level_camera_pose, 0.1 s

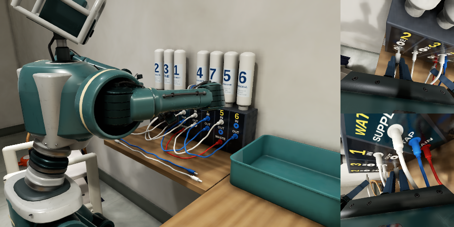R -16 393 1178, 1 57 82, 52 70 -49, 12. L -131 347 1290, 46 80 39, 72 -9 -68, 12. Base. Camera 1273, 0 29 96, 100 1 0
R496598544501557582552570451012 L467587572546580539572491432012 B500500500

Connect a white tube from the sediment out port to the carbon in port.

R495600546501557582551570451000 L468587573546580539573491432000
